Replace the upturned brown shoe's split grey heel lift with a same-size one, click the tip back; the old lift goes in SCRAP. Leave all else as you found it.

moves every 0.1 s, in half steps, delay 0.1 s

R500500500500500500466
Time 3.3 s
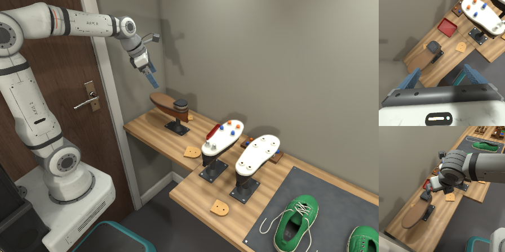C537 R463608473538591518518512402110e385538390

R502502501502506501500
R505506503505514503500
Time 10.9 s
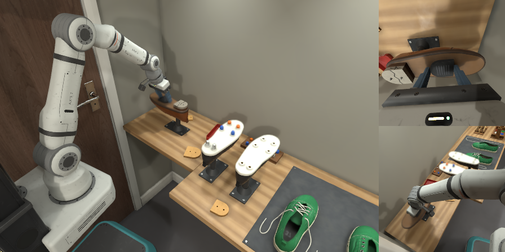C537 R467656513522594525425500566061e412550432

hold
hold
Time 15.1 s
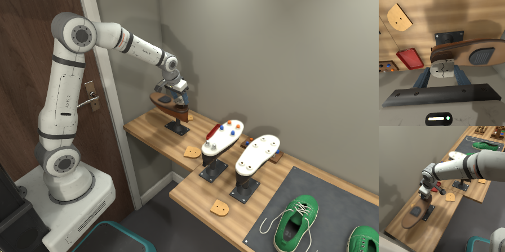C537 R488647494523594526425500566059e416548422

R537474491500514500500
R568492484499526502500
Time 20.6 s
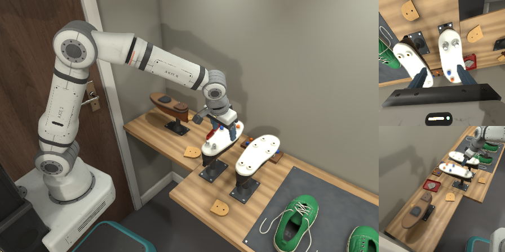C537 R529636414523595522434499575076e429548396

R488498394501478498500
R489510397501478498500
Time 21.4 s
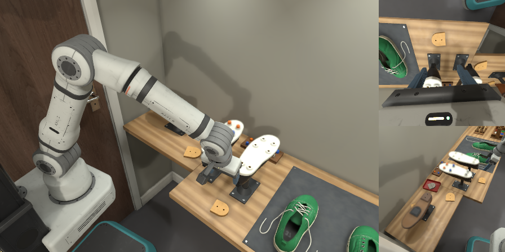C537 R525654379519594529416500555076e435552381

R499608497500500500500
R500604500
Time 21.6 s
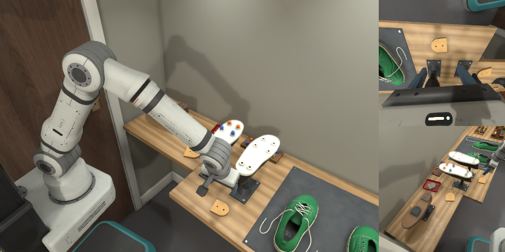C537 R526666378519594529416500555076e441555379

R500598500
R500574500
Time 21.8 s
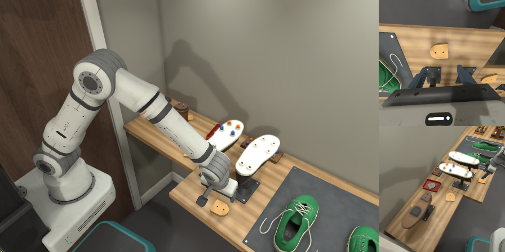C537 R526677378519594529416500554076e446559378

R497546501
R497520501
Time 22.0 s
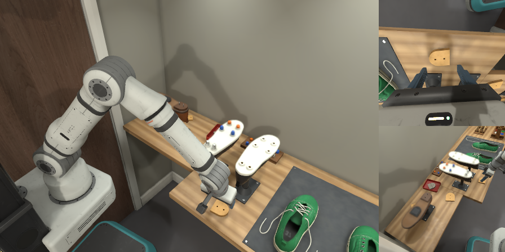C537 R526685378519594529416500554076e451563377

R500506500
hold
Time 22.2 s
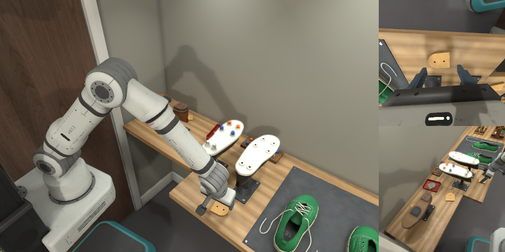C537 R525686378519594529416500555076e452564376

hold
R502506494
R500514488
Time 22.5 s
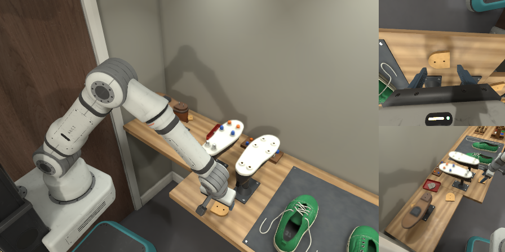C537 R525686378519594529416500555076e452564376

R502524487
R501528491
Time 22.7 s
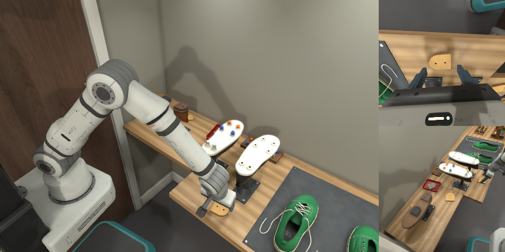C537 R526688377519594529416500555076e453565376

R499528497
R500522500
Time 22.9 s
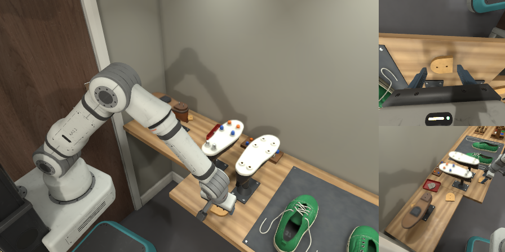C537 R526691376519594529416500555076e454567375

R500512500
hold
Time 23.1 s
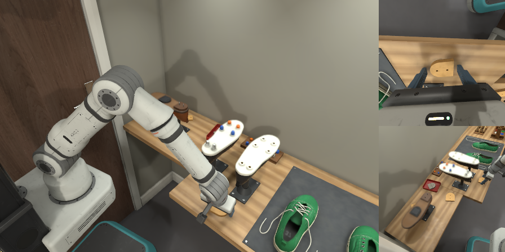C537 R526693376519594529416500555076e456568374

hold
R500500500500500500474
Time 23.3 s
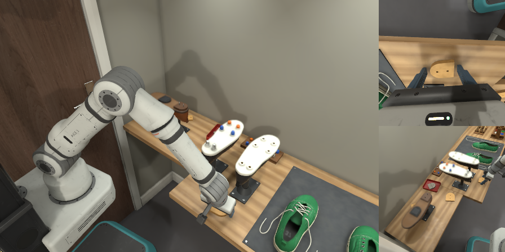C537 R526694375519594529416500555076e456569374

hold
hold
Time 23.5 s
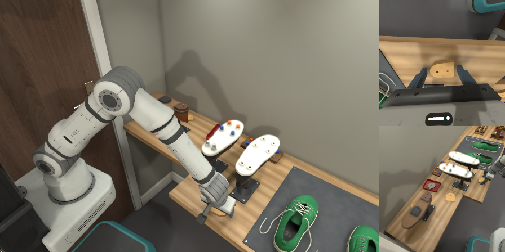C537 R526694375519594529416500555075e456569374

hold
hold
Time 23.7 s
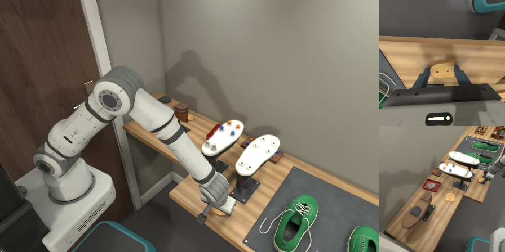C537 R526694375519594529416500555060e456569374

hold
R500498500
R500490500
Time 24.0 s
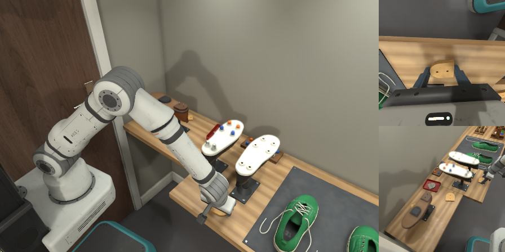C537 R526694375519594529416500555059e456569374

R500480500
R500476500
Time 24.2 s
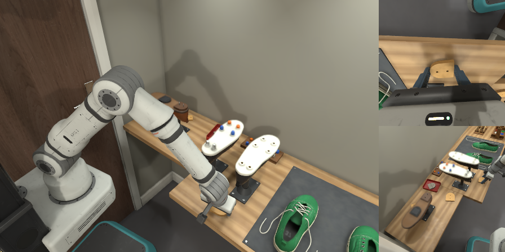C537 R526693375519594529416500555059e455568374

R500476500
R500486500
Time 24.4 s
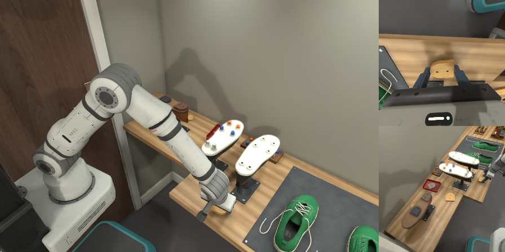C537 R526690375519594529416500555059e454567375

hold
hold
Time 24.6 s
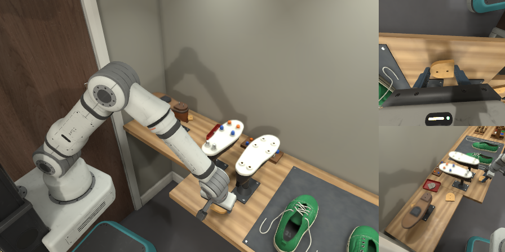C537 R526689375519594529416500555059e453566375

R500482500
R499460502
R498432503
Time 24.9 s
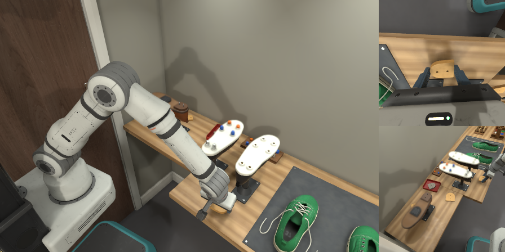C537 R526688376519594529416500555059e453565375

R497412508
R496398517
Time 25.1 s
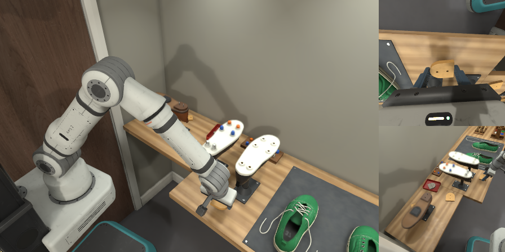C537 R526681376519594529416500555059e449562376

R491396528500502500500
R487400542
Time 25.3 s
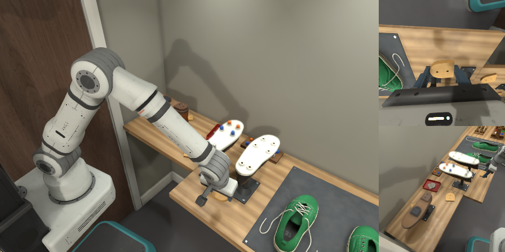C537 R525670377519594529416500555059e443557378

R484406554
R481418566501502503500
